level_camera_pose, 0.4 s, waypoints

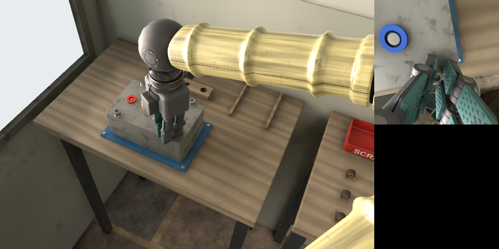R -36 603 476, 0 100 0, 55 0 -84, 11. Camera 707, 0 77 63, 100 0 0
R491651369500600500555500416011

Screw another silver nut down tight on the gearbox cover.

R491650369500600500554500416025
